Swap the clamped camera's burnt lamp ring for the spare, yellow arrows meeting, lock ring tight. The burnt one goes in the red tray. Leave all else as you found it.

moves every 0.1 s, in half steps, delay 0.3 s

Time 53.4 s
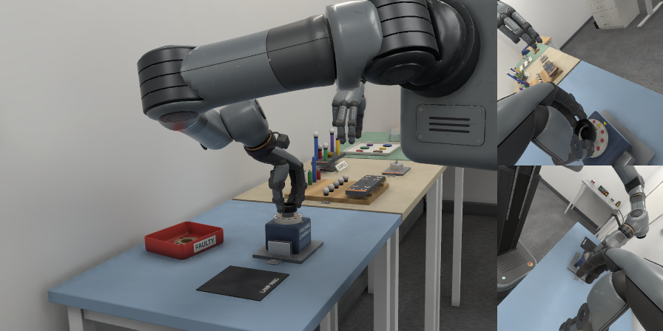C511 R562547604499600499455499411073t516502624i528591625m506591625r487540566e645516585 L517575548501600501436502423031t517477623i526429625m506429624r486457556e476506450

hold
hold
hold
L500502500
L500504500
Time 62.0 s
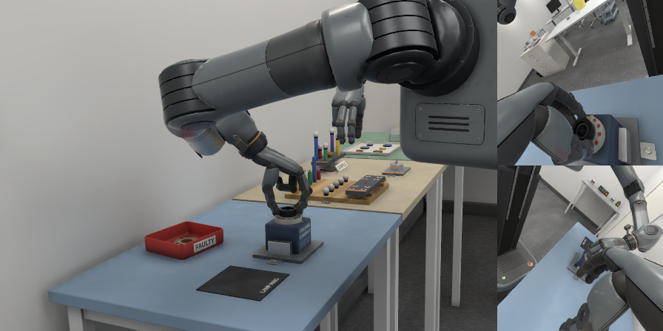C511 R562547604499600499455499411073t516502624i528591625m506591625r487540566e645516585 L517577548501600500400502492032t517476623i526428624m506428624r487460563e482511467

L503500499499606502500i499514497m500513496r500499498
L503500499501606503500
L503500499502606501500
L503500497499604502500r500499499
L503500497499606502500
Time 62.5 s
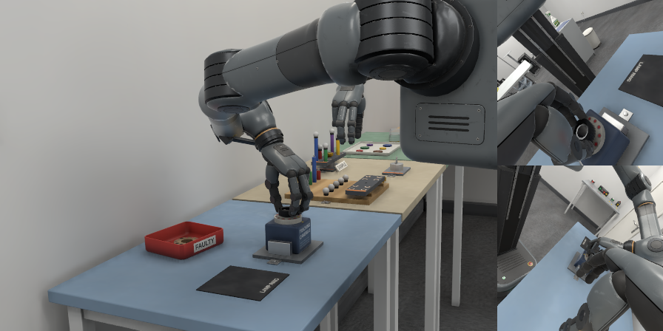C511 R562547604499600499455499411073t516502624i528591625m506591625r487540566e645516585 L517577549501600499448501585032t516477623i526429624m506429624r487459558e498506492

L503500497499606502500
L503500497502606501500
L502500496502606501500
L502500496502606501500
L502500496500606500500
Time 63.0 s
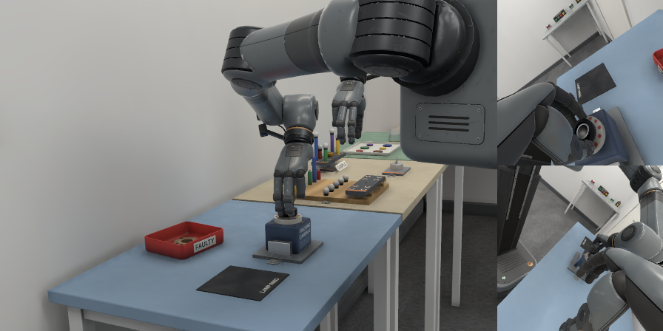C511 R562547604499600499455499411073t516502624i528591625m506591625r487540566e645516585 L517577549500600499543501590032t517477623i526428625m506429624r487458557e503495498

L502500496500606500500
L501498498502606501500
L501498498502606501500
L502498496500606500500
L499498497500606500500
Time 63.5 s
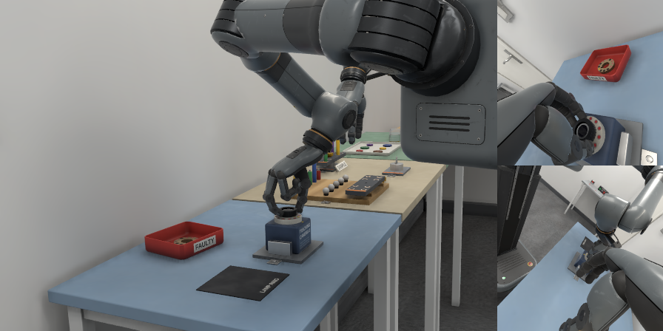C511 R562547604499600499455499411073t516502624i528591625m506591625r487540566e645516585 L518577549499600500599501513032t517477623i526428625m506429624r487458557e498481493

L499500497501604498500
L499498497501590498500
L499498497501570498500
L501498498500540500500
L501498498502514501500
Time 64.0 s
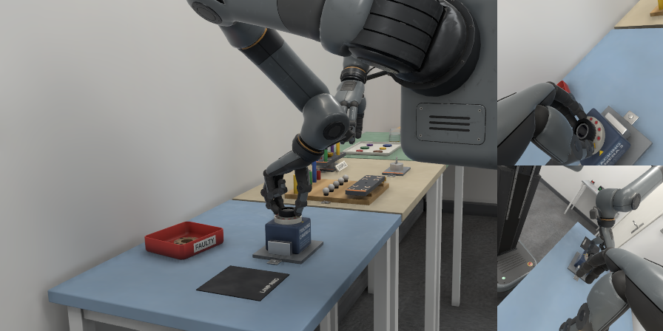C511 R562547604499600499455499411073t516502624i528591625m506591625r487540566e645516585 L518577548499600501572501431032t517477623i526428625m506429624r487458557e491471481

hold
L501498498501500498500t502478494i499512497m500510497r500499499
Lt501480494i499511497m500509497
Lt501478494
Lt501484496i499509498m500507498
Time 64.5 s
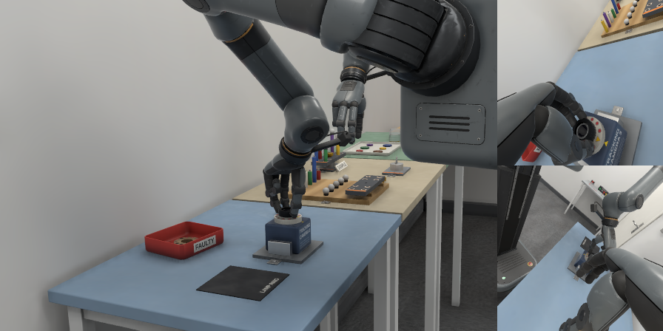C511 R562547604499600499455499411073t516502624i528591625m506591625r487540566e645516585 L517577548499600502545502411032t517476623i526428625m506429624r487458557e488468476

L501498498500496500500t500495499i500503499m500503499
L500498500500492500500t500501500i500499500m500501500
L500498500500484500500t500502500m500499500
L501498498500472500500t500502500i500498500m500499500
L501500498500450500500t501502500i500498500m500498500
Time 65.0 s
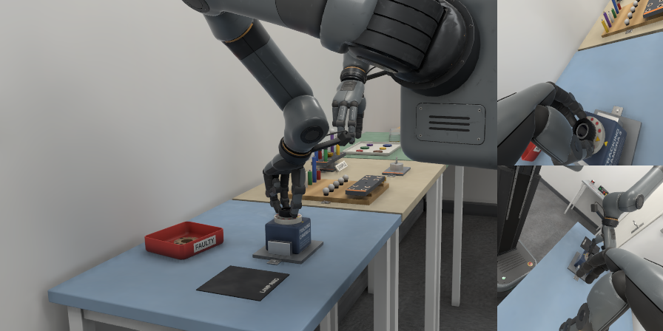C511 R562547604499600499455499411073t516502624i528591625m506591625r487540566e645516585 L518577548499600502547502412033t516477623i526427624m506428625r486457556e488469476

L500500500500426500500t501505500i500495500m500496499r500501502e526522546
L501500503500410500500m500496500r500502506
L501500503500400500500t500503500m500498500r500503507
L502500501498396499500i500501500r500502506
L502500501498394499500r500500505
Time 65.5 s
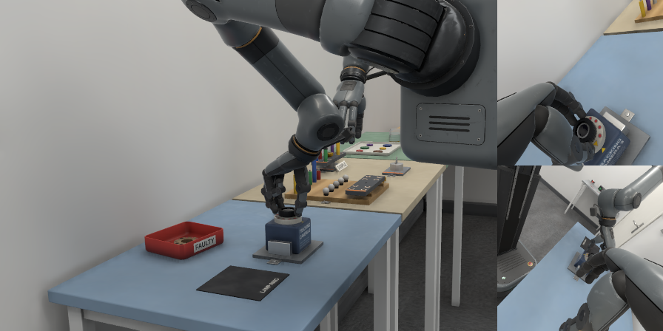C511 R562547604499600499455499411073t516502624i528591625m506591625r487540566e645516585 L517577548499600502582502442042t517482623i526423625m506424624r487458557e492474485

L500500500499394502500r500500503
L500500500499396502500r500500502
L499500502500396500500r500500501
L497500501500396500500
L498502499500396500500
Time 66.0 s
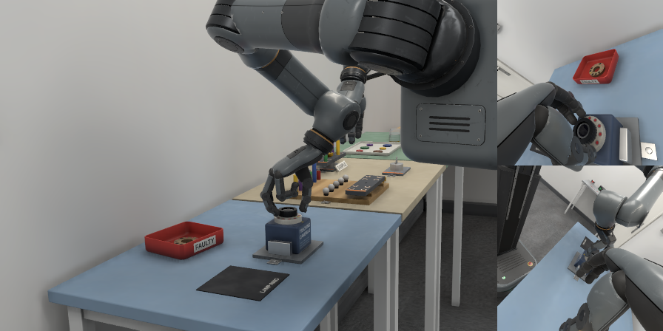C511 R562547604499600499455499411073t516502624i528591625m506591625r487540566e645516585 L518577548498600500593501538044t517484623i526423625m506423625r487460566e500488496

L496502498500396500500
L496500500500396500500
L497500501500396500500
L498502499502396501500
L496500498502396501500
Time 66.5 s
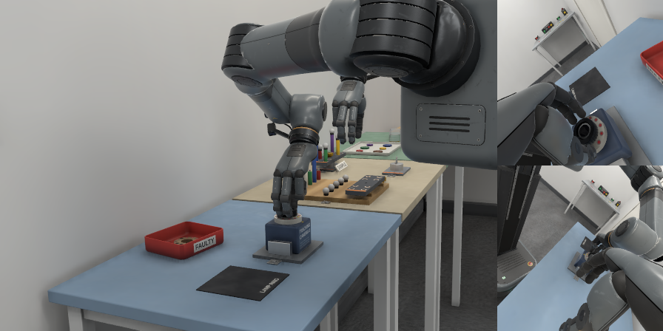C511 R562547604499600499455499411073t516502624i528591625m506591625r487540566e645516585 L518577548499600499518501598044t517484623i526423625m506423625r487460566e502502497

L497500497500396500500
L497500497500396500500
L498500499502396501500
L498500499503396499500
L501498498503396499500
